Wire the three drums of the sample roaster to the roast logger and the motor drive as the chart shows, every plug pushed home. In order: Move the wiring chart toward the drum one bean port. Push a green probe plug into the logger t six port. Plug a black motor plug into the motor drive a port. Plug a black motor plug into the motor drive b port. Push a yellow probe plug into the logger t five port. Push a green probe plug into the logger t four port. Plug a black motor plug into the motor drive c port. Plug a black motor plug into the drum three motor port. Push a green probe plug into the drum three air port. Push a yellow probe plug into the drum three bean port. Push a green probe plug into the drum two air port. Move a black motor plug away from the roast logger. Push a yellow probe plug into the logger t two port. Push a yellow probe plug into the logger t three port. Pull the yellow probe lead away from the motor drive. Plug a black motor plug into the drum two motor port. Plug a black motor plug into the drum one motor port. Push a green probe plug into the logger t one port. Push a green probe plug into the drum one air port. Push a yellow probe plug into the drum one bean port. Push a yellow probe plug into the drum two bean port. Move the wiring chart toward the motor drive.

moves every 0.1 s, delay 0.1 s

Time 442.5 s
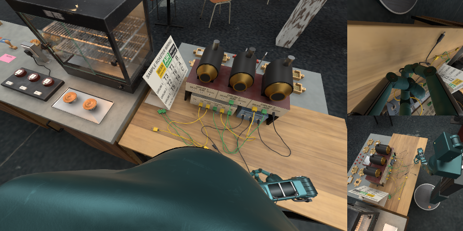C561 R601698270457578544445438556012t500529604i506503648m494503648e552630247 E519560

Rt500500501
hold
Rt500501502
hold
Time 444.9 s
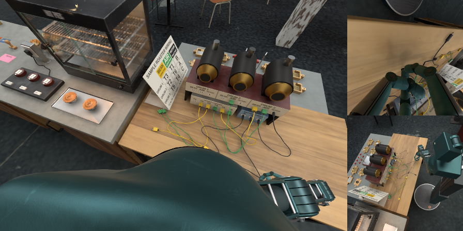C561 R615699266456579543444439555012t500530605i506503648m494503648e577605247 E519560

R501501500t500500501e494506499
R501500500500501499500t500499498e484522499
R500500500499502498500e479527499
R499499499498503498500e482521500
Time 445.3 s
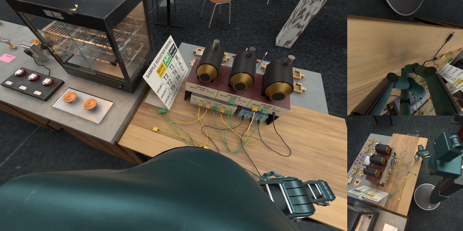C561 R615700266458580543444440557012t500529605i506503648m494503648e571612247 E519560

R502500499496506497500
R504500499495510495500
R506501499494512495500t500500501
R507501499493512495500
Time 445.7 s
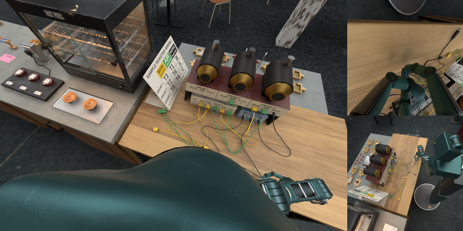C561 R617700266467584542447446565012t500529604i506503648m494503648e564620247 E519560

R509501500493512495500t500501502
R509503500493513495500
R510503500493513496500
R510503501493513497500t500499498
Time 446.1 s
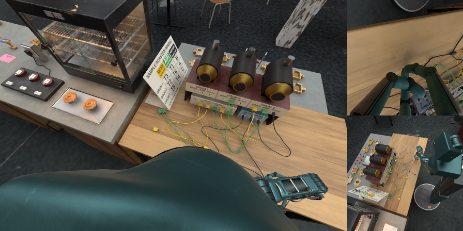C561 R621701266480590538457457579012t500530606i506503648m494503648e563621249 E519560

R510502501494512498500
R509503500495510498500
R508502500496508499500
R506502500497506499500
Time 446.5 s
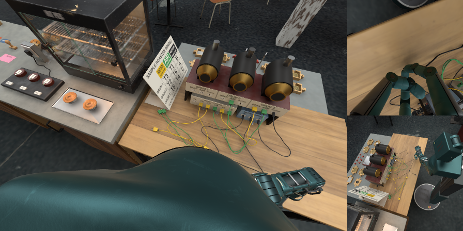C561 R625702266489594533469465589011t500529604i506503648m494503648e566617252 E519560

R504501500498504499500t500501501
hold
R501500500t500501502
hold
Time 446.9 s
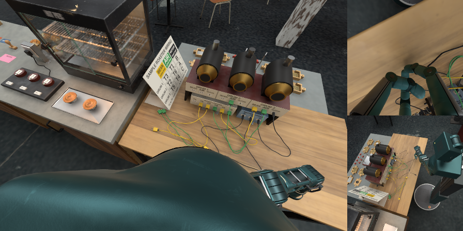C561 R627703266491595531474467591012t500530606i506503648m494503648e568616253 E519560

hold
Rt500499498
Ri497498500m503498500
Ri511506503m489506503
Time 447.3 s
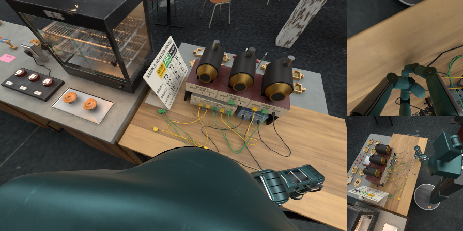C561 R627703266491595531473467591012t500529605i506503649m494503649e568615253 E519560

hold
Ri510506502m490506502
Rt500500501i511507502m489507502
Rt500501501i510506501m490506501
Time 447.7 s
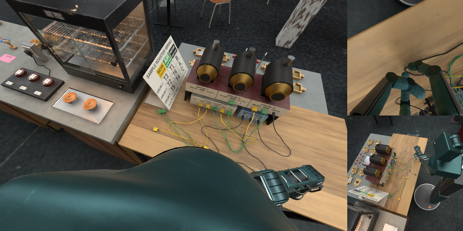C561 R627703266491595531473467591028t500529604i516509651m484509651e568615253 E519560

Rt500501502
hold
hold
hold
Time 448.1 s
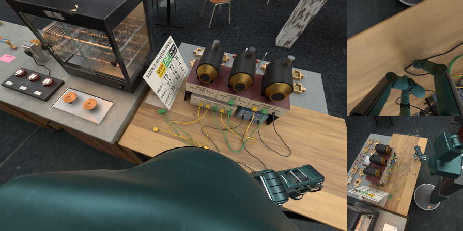C561 R627703266491595531473467591042t500530606i525514652m475514652e568615253 E519560

R500497500
R500494500
R500489500
R499485500500502500500
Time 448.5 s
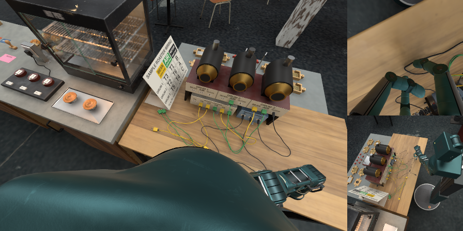C561 R627700266491595531473467591042t500530607i525515652m475515652e566617252 E519560

R496483501501508500500
R491482502502514501500
R486486502504522501500
R483492503505529500500
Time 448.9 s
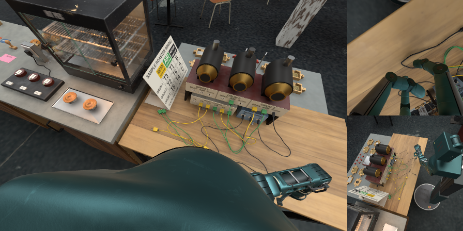C561 R623693267500593536497464593042t500530606i525515652m475515652e559624251 E519560

R481497504506532500500
R481500504506532500500
R481502503505532499500
R481503504505532498500
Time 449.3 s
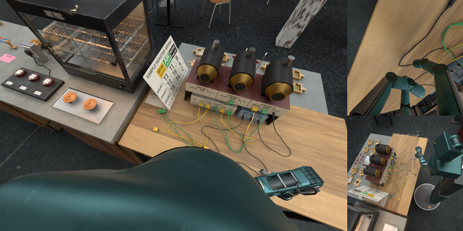C561 R616693268520590538538457582042t500530607i525515652m475515652e548632249 E519560

R481503505505532498500
R481503505504532498500
R481503505503532497500
R481504505503532497500
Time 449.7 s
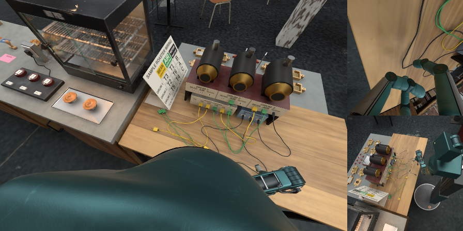C561 R609694270538587531566451558042t500530606i525515652m475515652e535639248 E519560

R481503505503532497500
R481502505502532497500
R481502505501533497500
R482502505501533497500
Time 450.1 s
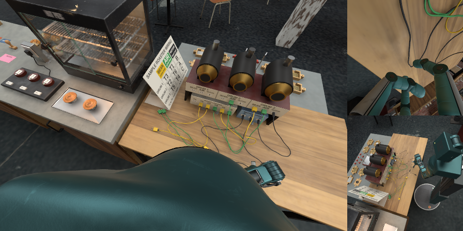C561 R601695272553584508583446516042t500530606i525515652m475515652e524642248 E519560

R482502505501532497500
R481502505501532497500
R481502505500533497500
R481501505500533498500
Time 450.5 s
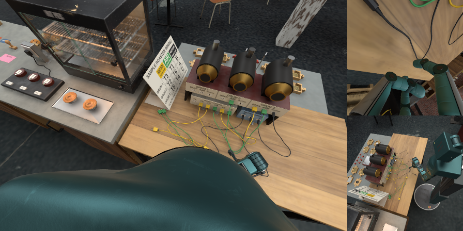C561 R593696273555582483578442477042t500530607i525515652m475515652e518643248 E519560

R481501505499533498500
R481502505499533498500
R482502505499533498500
R482501504499532498500
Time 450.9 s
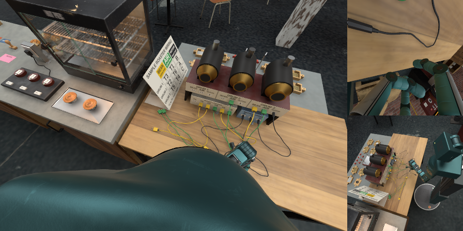C561 R585696275545580460561440448042t500530606i525515652m475515652e517643250 E519560

R482500504498532498500
R482501505498533498500
R482501505498533499500
R482501504498533499500
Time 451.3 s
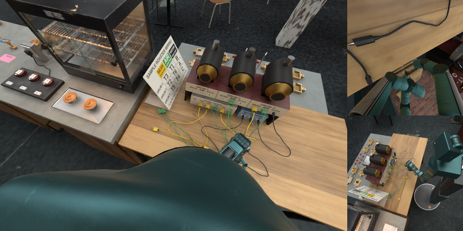C561 R577697276523577441529437428042t500530607i525515652m475515652e519642254 E519560

R482501504498533499500
R482501504498532500500
R482501503498532500500
R483501503497532500500
